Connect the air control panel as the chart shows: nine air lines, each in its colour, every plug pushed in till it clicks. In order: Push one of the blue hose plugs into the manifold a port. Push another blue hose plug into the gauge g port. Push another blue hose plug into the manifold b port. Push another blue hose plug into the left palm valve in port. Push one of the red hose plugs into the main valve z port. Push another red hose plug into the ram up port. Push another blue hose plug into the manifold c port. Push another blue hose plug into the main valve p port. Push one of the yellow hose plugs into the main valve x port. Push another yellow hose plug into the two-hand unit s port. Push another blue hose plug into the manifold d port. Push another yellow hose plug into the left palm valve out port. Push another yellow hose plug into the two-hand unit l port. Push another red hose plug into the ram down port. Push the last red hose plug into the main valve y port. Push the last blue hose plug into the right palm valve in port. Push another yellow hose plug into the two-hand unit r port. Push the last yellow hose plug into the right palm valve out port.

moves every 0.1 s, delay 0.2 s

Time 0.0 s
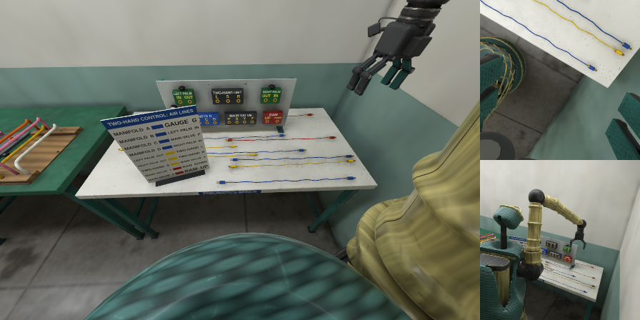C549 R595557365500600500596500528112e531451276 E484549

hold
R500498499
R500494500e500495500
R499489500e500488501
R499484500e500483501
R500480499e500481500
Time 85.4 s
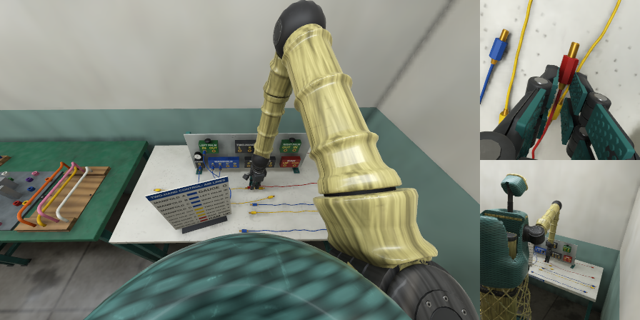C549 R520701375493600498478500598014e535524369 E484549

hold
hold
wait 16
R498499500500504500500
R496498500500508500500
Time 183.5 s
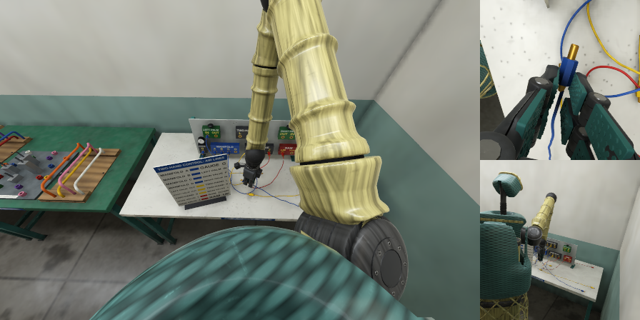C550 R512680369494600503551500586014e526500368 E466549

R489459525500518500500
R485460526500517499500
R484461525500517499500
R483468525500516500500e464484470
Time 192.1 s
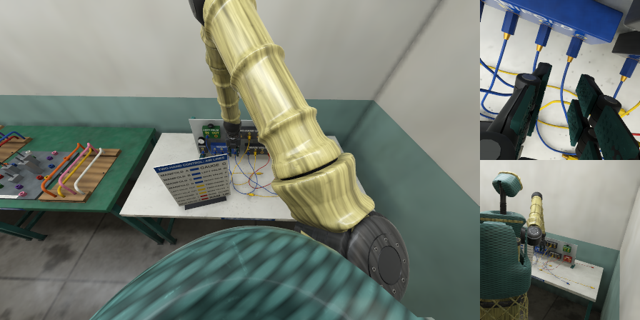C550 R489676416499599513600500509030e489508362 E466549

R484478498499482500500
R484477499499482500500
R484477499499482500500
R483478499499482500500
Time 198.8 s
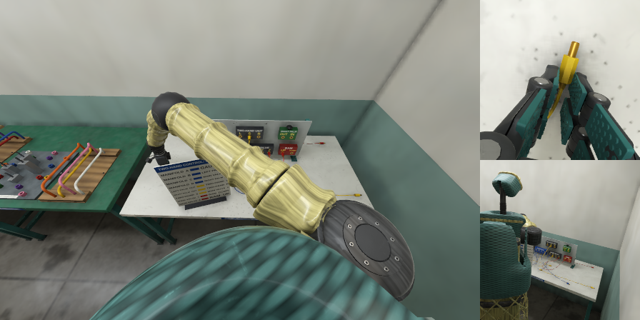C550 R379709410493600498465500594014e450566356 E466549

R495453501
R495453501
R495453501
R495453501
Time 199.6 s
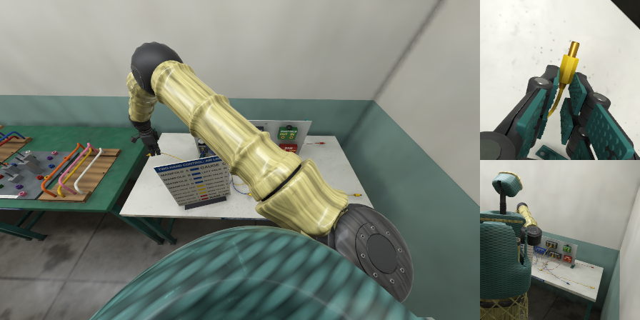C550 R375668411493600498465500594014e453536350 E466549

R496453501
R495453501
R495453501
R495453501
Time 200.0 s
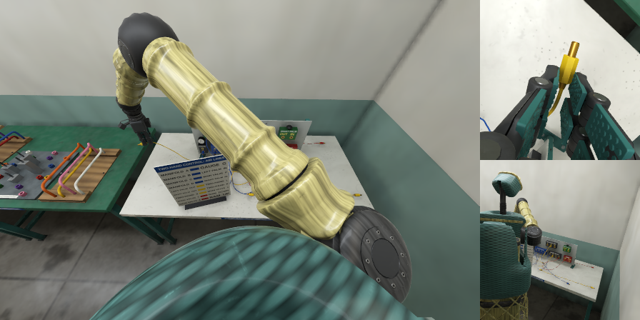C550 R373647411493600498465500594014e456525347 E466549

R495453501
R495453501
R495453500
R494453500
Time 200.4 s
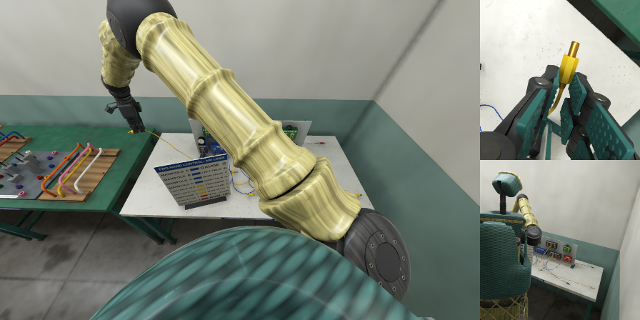C550 R371626412493600498465500594014e459516343 E466549

R495453501
R495455501e501489492
R495456501
R496462501
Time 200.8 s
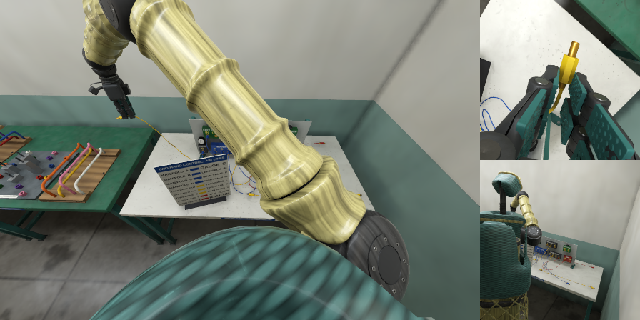C550 R369605412493600498465500594014e460510340 E466549

R497470501
R498479501
R499486500
R499493500
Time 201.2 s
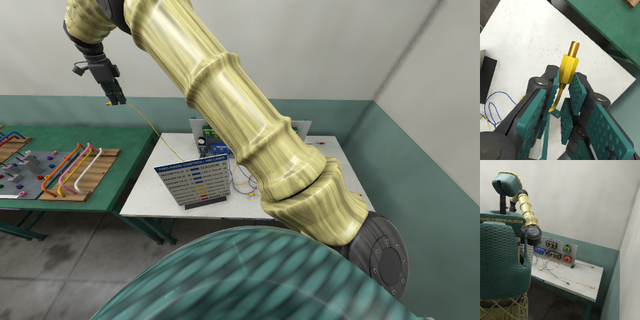C550 R367590413493600498465500594014e461508339 E466549

hold
hold
hold
hold
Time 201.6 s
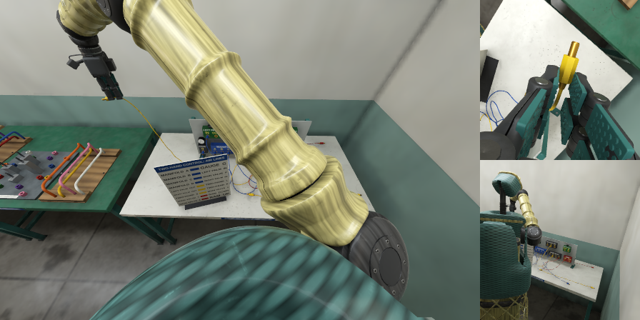C550 R366587413493600498465500594014e461508339 E466549

hold
hold
hold
R504491498
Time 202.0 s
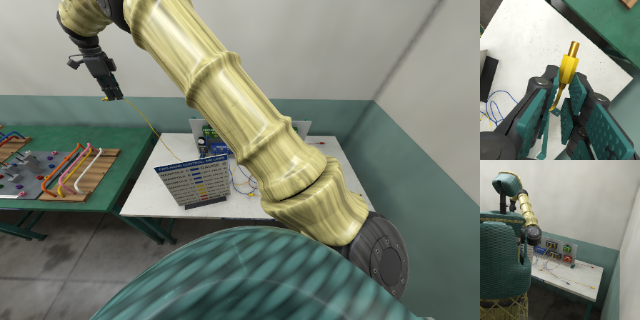C550 R366587413493600498465500594014e461508339 E466549

R509482496
R519483494500503500500
R529491493500507500500
R539499494500511500500
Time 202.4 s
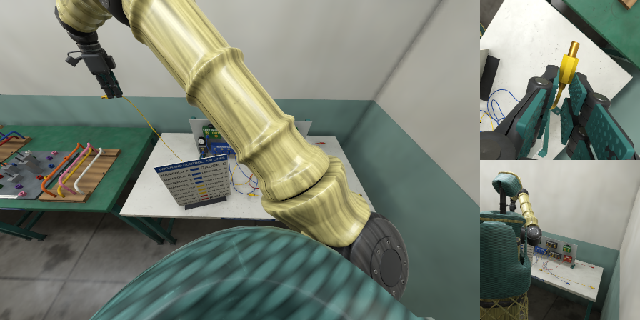C550 R369583412493600498466500594014e465501336 E466549

R547505495499513500500
R547509495499515500500
R544512495500517499500e515478484
R538516496500518499500e508484484
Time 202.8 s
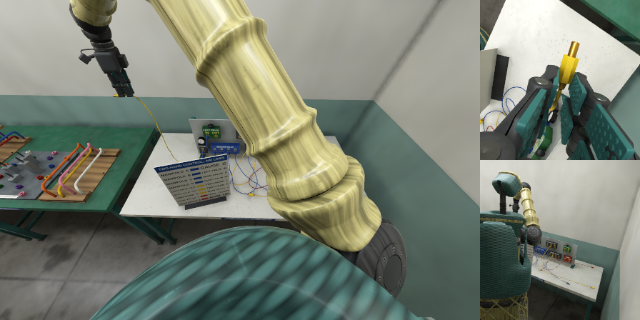C550 R387584410492600499483500599014e476487331 E466549

R532518497500518499500
R529519498500518499500
R528520499500518499500
R527521499500517500500
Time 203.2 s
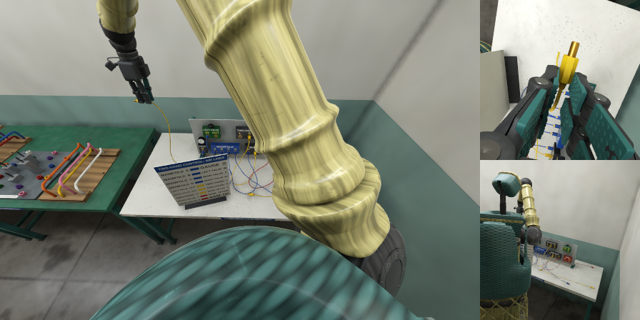C550 R404591408493600501511499599014e479481325 E466549

R526520498500517500500
R525519498500518500500
R525520498500518499500
R526521499499518499500
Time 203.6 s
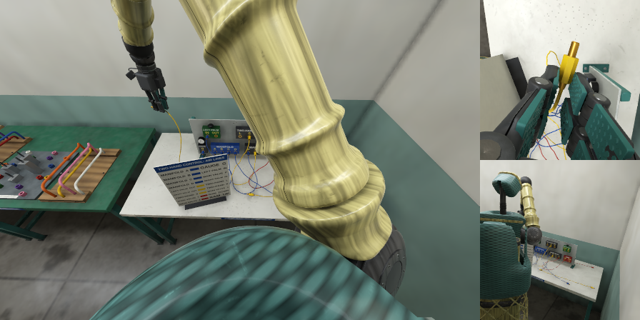C550 R416600408493600503537500593014e479479322 E466549

R526521499500517500500
R526520499500517500500
R526520498500518500500
R526521498500518499500e491504496
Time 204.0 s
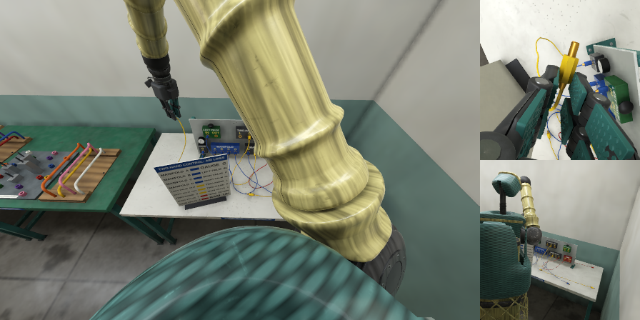C550 R428610407494600504561500579014e478479321 E466549

R525521498500518499500e490505497
R525521499500518500500e492505500
R525522499500517500500e494506503
R525524499500517500500
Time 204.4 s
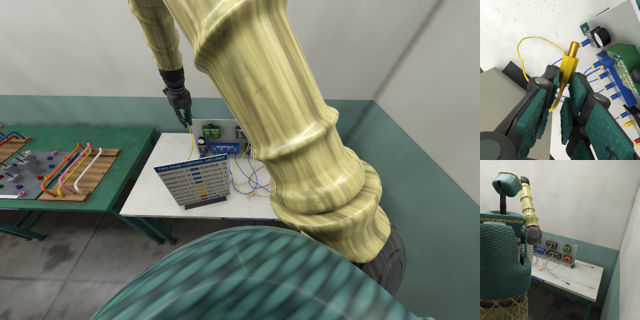C550 R439619407496600505581500559014e475481321 E466549

R525525499500518499500
R524525500500518499500
R523525499500518500500
R523526499500518500500
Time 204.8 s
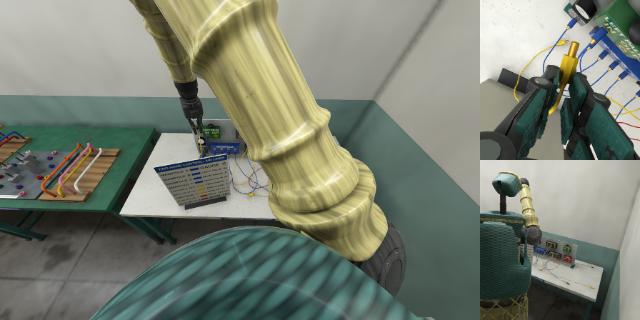C550 R450630406498600506594500535014e472485324 E466549

R523527500501517500500
R522532501501516500500
R518536501500514500500
R511535503500508499500e493522519
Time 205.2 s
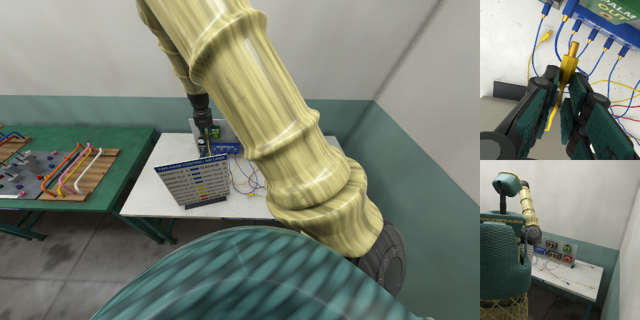C550 R460642407499600507600500509014e471491330 E466549

R505529504500503499500e493520517
R501521503e497514513
R500513501e499509509
R500506500e500504504
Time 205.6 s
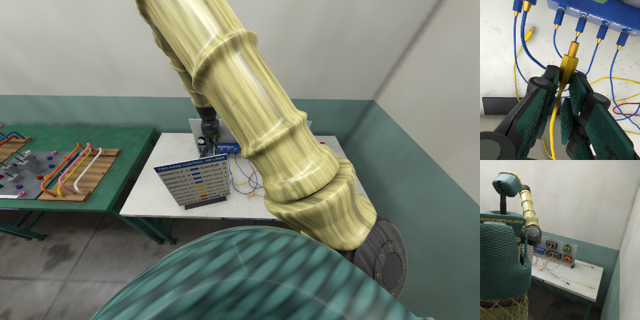C550 R465657408501600506600499498014e469499338 E466549

Re501500501
hold
hold
hold
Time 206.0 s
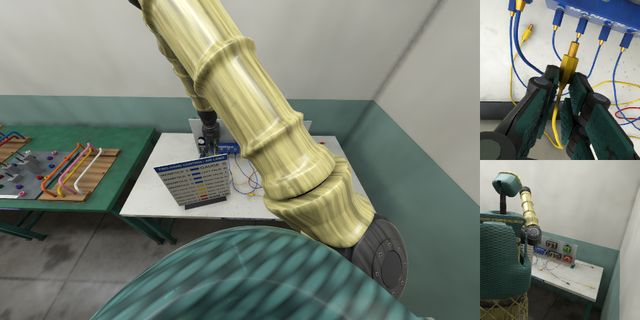C550 R465659408501600507600500498014e469500339 E466549

R499500508500501500500
R497500516500502500500
R497500519500502500500
R498500517
R499500513
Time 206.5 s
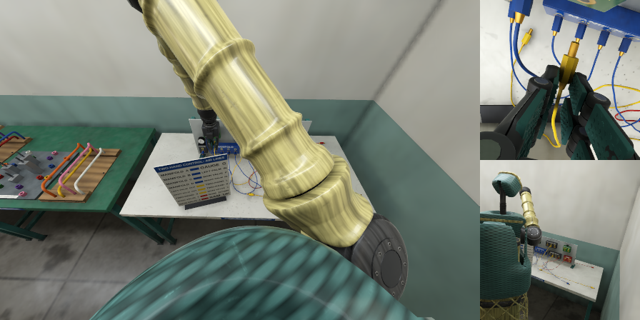C550 R464659413501600506600499496014e468503341 E466549

R500499511
R501499509
R500500508
R500500506
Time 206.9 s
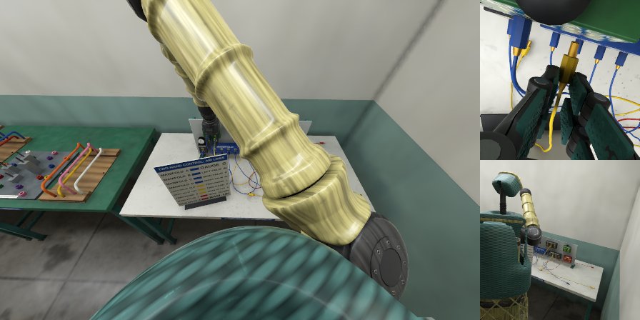C550 R464659419501600507600499495014e468505344 E466549

R501500505
R500500504
hold
R500500503
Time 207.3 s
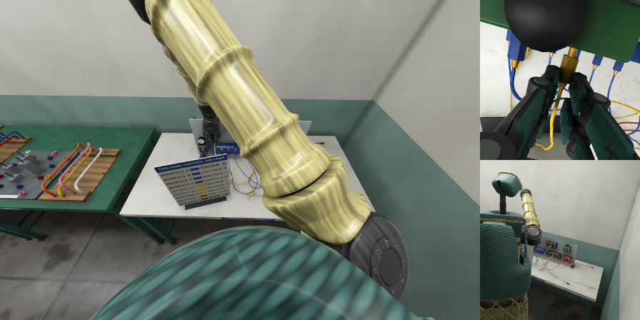C549 R464659421501600506600500496014e469506345 E466549

hold
hold
hold
R501500504
R501499506
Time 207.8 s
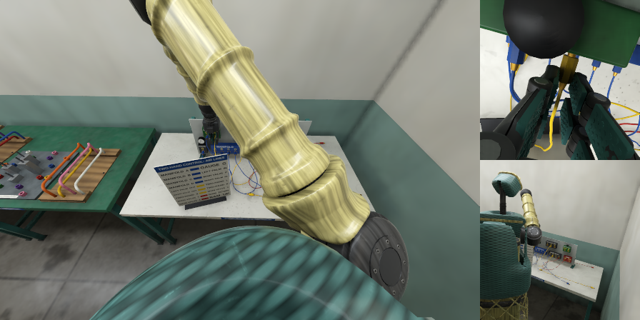C550 R464659422501600507600500496014e468506345 E466549

R501499508e498503501
R500500509e497504501
R500500511502501500500e499503501
R501500512e500503502
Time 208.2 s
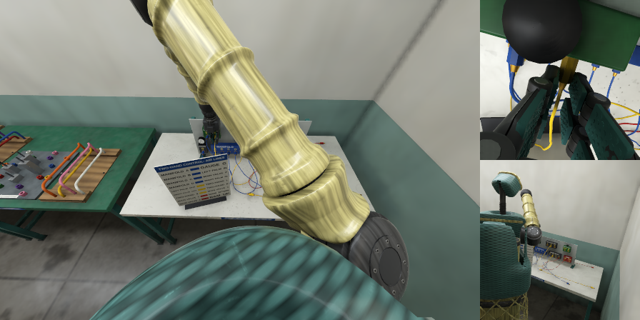C549 R464659423501600505600500496014e468507346 E466549

Re500501501
hold
R501500505
R501500502
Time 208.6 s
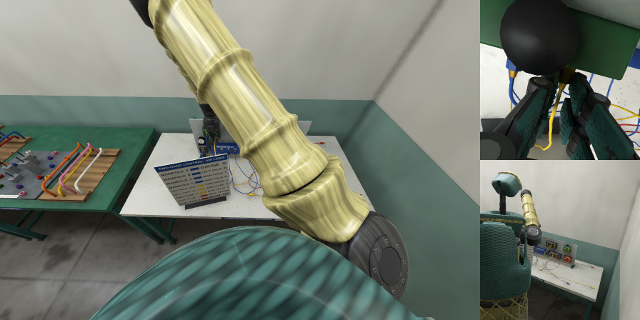C549 R464659424501600505600500495014e468508347 E466549

R501499500
R501499498
hold
hold
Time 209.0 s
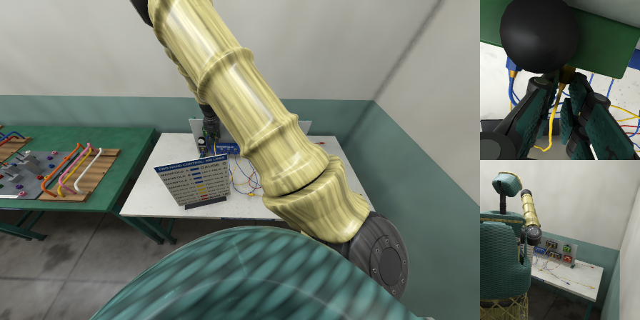C550 R464659423500600506600500496014e469507345 E466549

R500499498500500500516
hold
hold
hold
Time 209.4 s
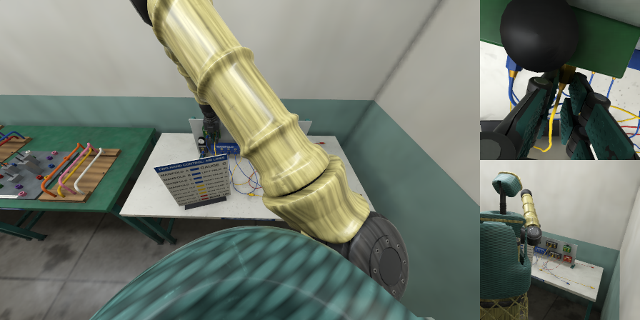C550 R464659423500600507600500496022e469507345 E466549

R499495498
R500487494
R500479489
R500475486
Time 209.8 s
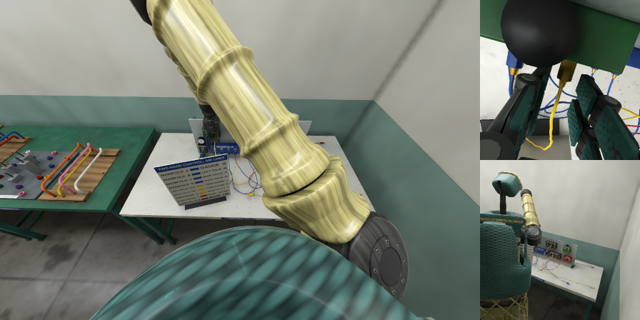C550 R464657422500600507600500495030e469504343 E466549

R499477488
R499484492
R500492496
R500497499
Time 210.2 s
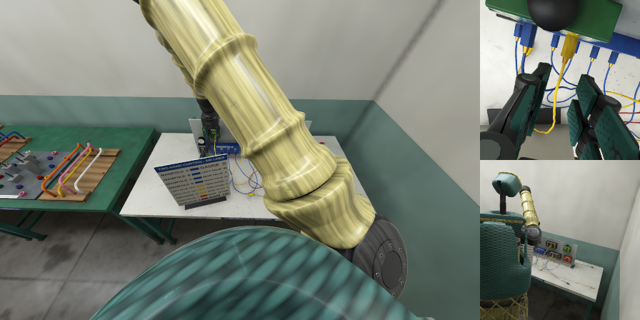C549 R464648417500600507600500495030e469497337 E466549

hold
hold
hold
Re511495507
Re522492512
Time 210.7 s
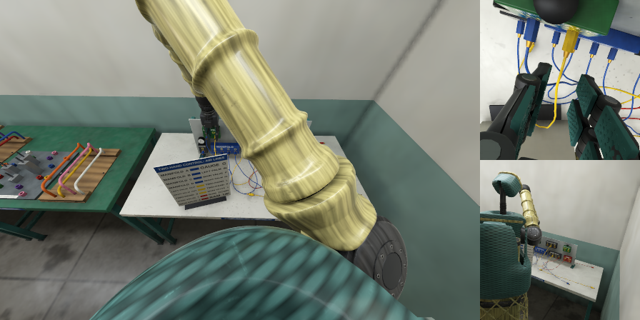C550 R464646416500600507600500495030e469496336 E466549

Re524492513
Re523493513
R500499499e523494513
Re521495512
